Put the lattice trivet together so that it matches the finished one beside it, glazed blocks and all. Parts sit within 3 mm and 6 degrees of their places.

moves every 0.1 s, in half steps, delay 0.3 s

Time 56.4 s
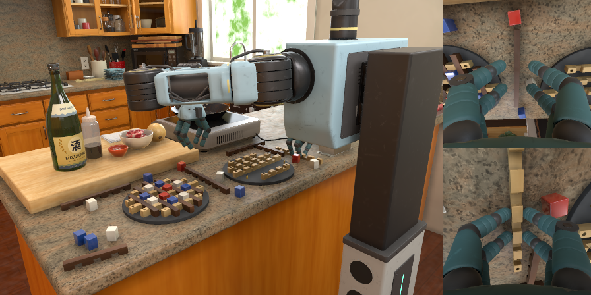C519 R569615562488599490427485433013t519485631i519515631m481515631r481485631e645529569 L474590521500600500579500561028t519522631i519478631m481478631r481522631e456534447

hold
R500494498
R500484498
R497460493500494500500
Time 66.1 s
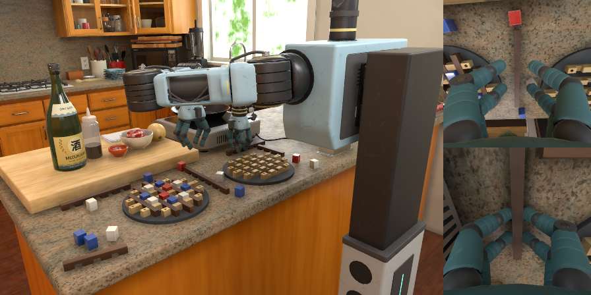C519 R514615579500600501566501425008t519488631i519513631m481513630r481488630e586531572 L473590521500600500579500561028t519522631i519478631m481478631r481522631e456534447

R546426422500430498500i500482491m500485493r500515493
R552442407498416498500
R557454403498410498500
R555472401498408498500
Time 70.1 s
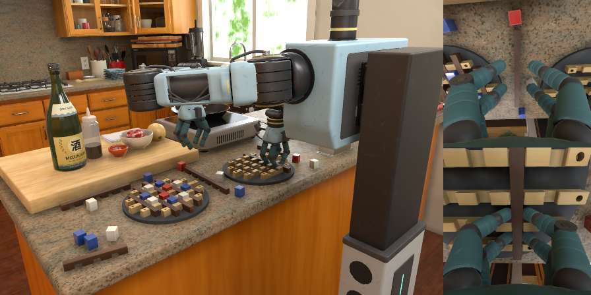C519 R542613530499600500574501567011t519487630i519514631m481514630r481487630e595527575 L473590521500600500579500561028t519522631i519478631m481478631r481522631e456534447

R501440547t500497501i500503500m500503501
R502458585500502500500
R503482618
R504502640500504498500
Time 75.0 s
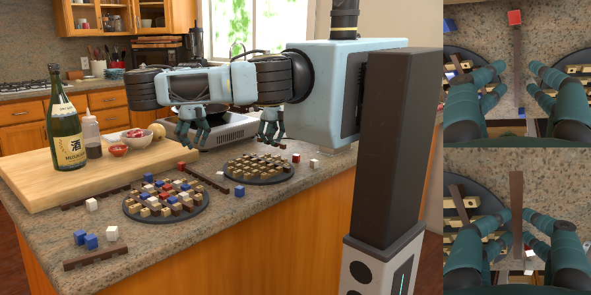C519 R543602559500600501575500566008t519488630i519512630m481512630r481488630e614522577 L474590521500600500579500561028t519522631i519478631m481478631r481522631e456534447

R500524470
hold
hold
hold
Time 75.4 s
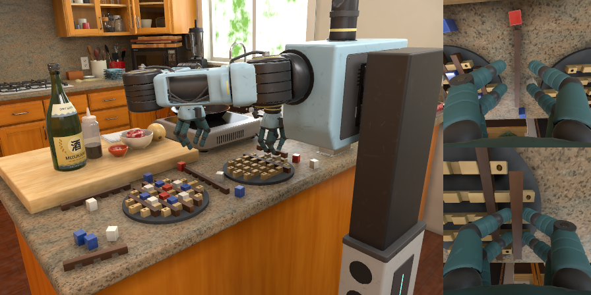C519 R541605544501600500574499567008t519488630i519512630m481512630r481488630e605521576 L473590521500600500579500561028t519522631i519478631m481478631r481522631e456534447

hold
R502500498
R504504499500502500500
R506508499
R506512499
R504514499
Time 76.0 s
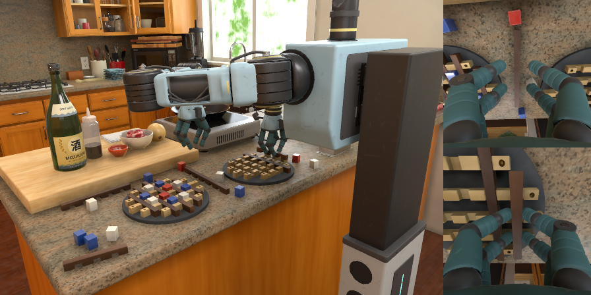C519 R541606543500600500574500567008t519488630i519512630m481512630r481488630e604522576 L473590521500600500579500561028t519522631i519478631m481478631r481522631e456534447

R502514498
R502514498
R502512498
R502512498
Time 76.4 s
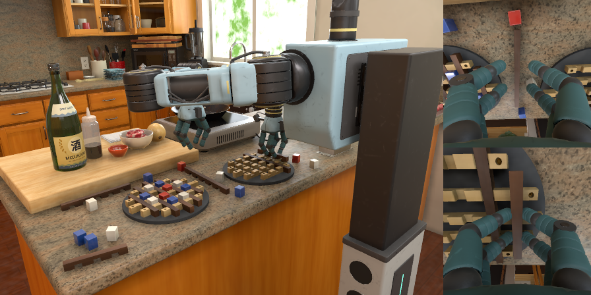C519 R542608543500600500575500567008t519488630i519512630m481512630r481488630e604523576 L473590521500600500579500561028t519522631i519478631m481478631r481522631e456534447

R500512498i500477487
R500514498
R500514498
hold
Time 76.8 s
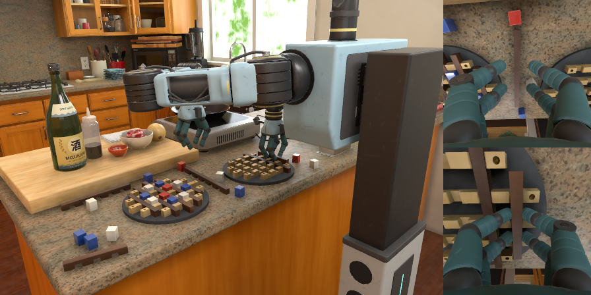C519 R542610543501600500575500567008t519488630i519512630m481512630r481488630e604524576 L473590521500600500579500561028t519522631i519478631m481478631r481522631e456534447

R502504498
hold
hold
R502500498t500508497i500487494m500489495r500511495 L502518498
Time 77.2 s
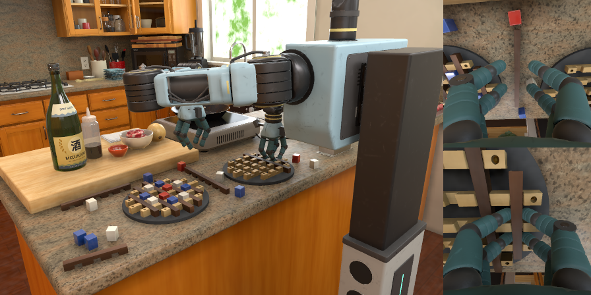C519 R542613543501600500575500567008t519488630i519512630m481512630r481488630e603526576 L473590521500600500579500561028t519522631i519478631m481478631r481522631e456534447

R502498498t500501500i500499500m500499500r500501500 L502540498
R502496498t500498500i500502500m500502500r500498500 L502568498e503520505
R502492500t500496500i500504500m500504500r500496500 L502582498
R502478500t500491500i500510500m500509500r500491500 L502580498
R502460502t500489500i500511500m500511500r500489500 L502566498
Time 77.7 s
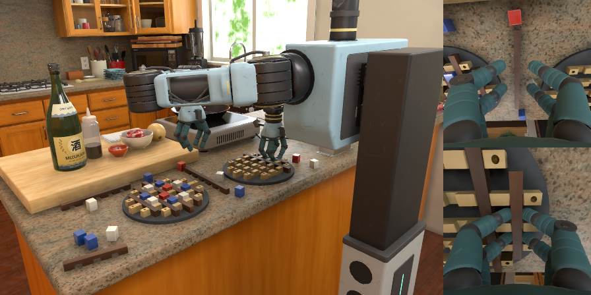C519 R542612543500600500575500567009t519487630i519512630m481513630r481487630e603526576 L474592521500600500579500561028t519522631i519478631m481478631r481522631e456535447

R499440518t500492501m500508501r500492501 L502540498
R498428542
R494432582
R491446616m500501500r500499500
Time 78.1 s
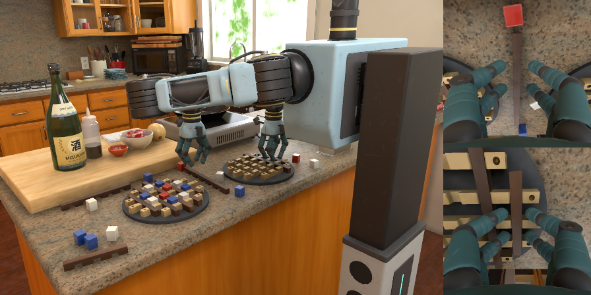C519 R542609543500600500575500567025t519479631i519520631m481520630r481480630e604524576 L474606521500600500579500561028t519522631i519478631m481478631r481522631e457540448

R490460638
R488468648
R488472650e498496500
R487472646
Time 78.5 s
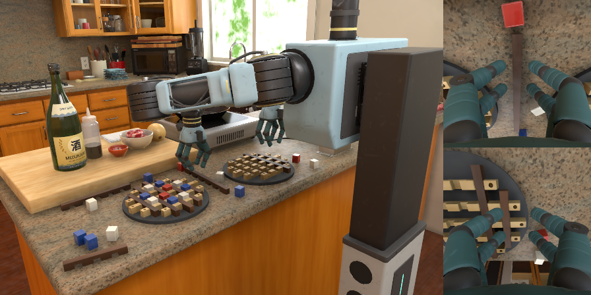C519 R541598555500600499575500567034t519475631i519525631m481524631r481476631e611520577 L474608521500600500579500561028t519522631i519478631m481478631r481522631e457540448

R489474632
R492478612
R495486572
hold
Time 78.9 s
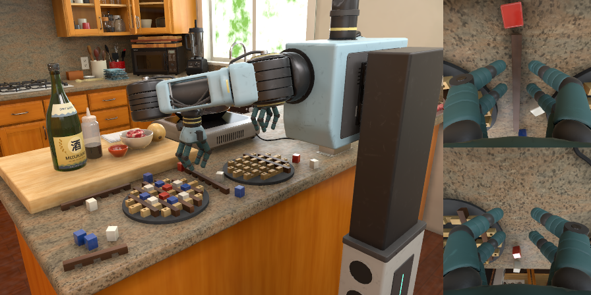C519 R539593581501600498575501567034t519475631i519525631m481525631r481475631e613519577 L474608522500600500579500561028t519522631i519478631m481478631r481522631e457540448

hold
hold
hold
L510508485
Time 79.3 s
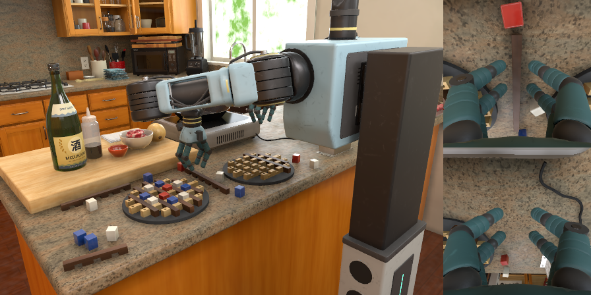C519 R538590597501600498575501567034t519475631i519525631m481525631r481475631e610520577 L474608522500600500579500561028t519522631i519478631m481478631r481522631e457540448

L518516474
L521522469
L518522472
L513522482500502498500
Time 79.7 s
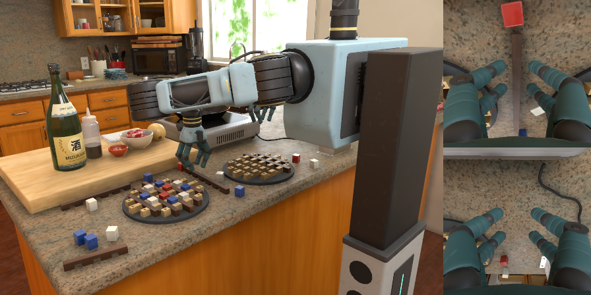C519 R538590597501600499575500567034t519475631i519525631m481525631r481475631e610520577 L474609521500600500579500561028t519522631i519478631m481478631r481522631e457540447

L505522491
L503516496
hold
hold
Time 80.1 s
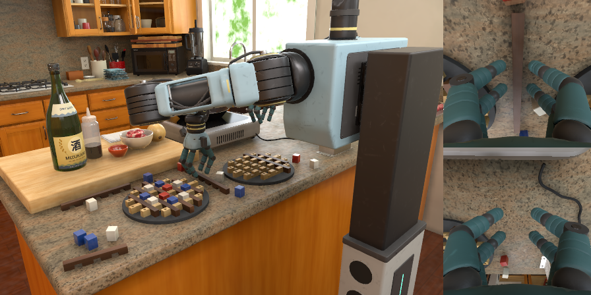C519 R538590596500600499575500567034t519475631i519525631m481525631r481475631e610520577 L477613517500600500579500561028t519522631i519478631m481478631r481522631e457542444

hold
Lt500494500i500506500m500506500r500494500
Lt500490500m500510500
Lt500495500m500505500r500494500
Lt500495500i500506500m500505500r500494500
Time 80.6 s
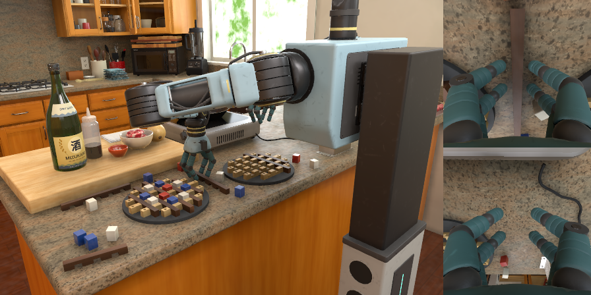C519 R538590597501600499575500567034t519475631i519525631m481525631r481475631e610520577 L477615516501600500580500561028t519522631i519478631m481478631r481522631e457543444

Lt500499499i500502499m500502499r500498499
Lt500494498i500508497m500508497r500492497
Lt500489496i500516493m500517493r500484493
Lt500484493i500523489m500523489r500477488
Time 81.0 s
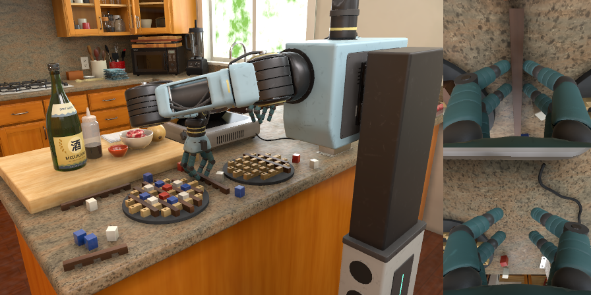C519 R538590597501600499575500567034t519475631i519525631m481525631r481475631e610520577 L477615516501600500580500561015t519515631i519484631m481485631r481515631e457543444

hold
L500488498t500486494r500478489
L502474498t500487494r500479490
L512442504500498500500
L527416510i500521490
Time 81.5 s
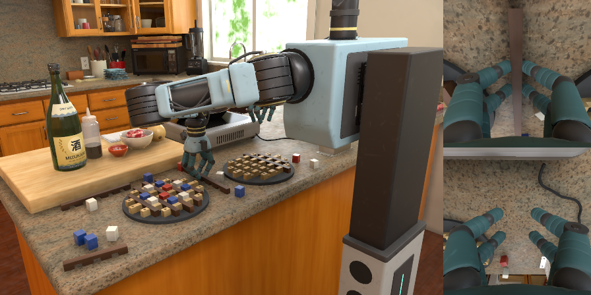C519 R538590597501600499575500567034t519475631i519525631m481525631r481475631e610520577 L477615516501600500580500561008t519511630i519487630m481488630r481512630e457543444

L562416529500496500500
L600434547500496500500
L628468561498494500500
L638494565498494500500
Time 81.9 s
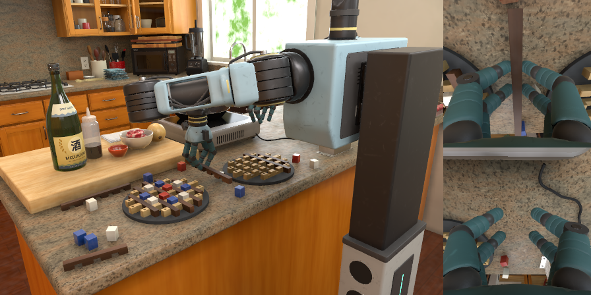C519 R537590597501600499575500567034t519475631i519525631m481525631r481475631e610520577 L480604518500600500579499561008t519511630i519487630m481488630r481512630e456540444

L642512565500492500500
L636522563502492498500
L616530551502494498500
L586536537
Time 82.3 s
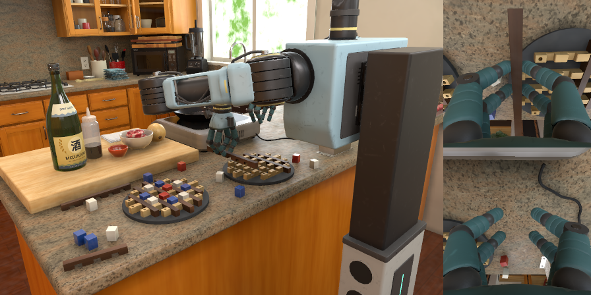C519 R538590597501600499575500567034t519475631i519525631m481525631r481475631e610520577 L498599526500600499577500564008t519511630i519487630m481488630r481512630e461539460

L550528519
L521516507502498498500
hold
hold
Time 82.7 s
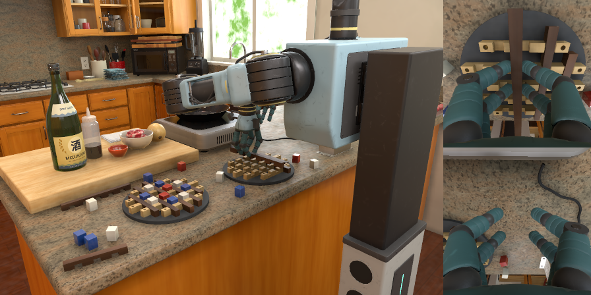C519 R538590597500600499575500567034t519475631i519525631m481525631r481475631e610520577 L520604537500600499575500567008t519511630i519487630m481488630r481512630e472543476

hold
hold
hold
L500498498500502500500
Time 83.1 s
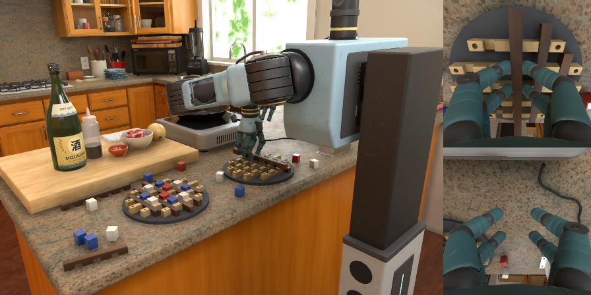C519 R538590597501600499575500567034t519475631i519525631m481525631r481475631e610520577 L522606538501600500574499567008t519511630i519487630m481488630r481512630e474544478

L501498496500504500500
L499500496500506502500
L499506496
L498510498
L500514498
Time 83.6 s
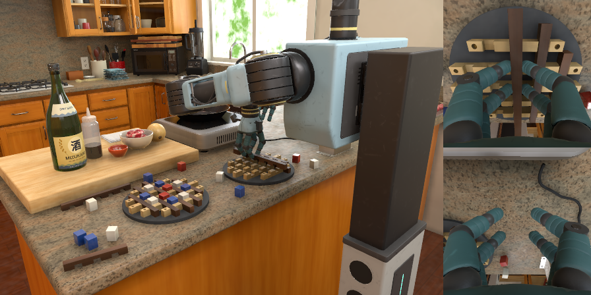C519 R538590597500600499575500567034t519475631i519525631m481525631r481475631e610520577 L522606538501600500575499566008t519511630i519487630m481488630r481512630e474544478

L500514498
L501514496
L501512496
L501512496
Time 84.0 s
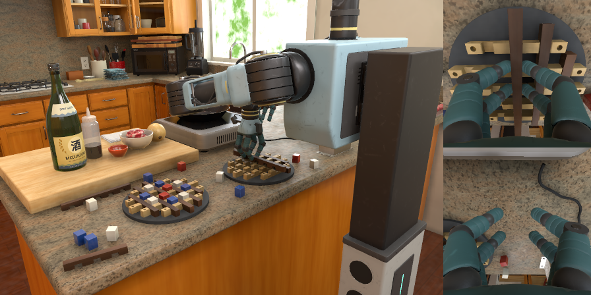C519 R538590597500600499575500567034t519475631i519525631m481525631r481475631e610520577 L521608538500600500576500565008t519511630i519487630m481488630r481512630e474545478

L500512498
L498514498
L498514498
hold
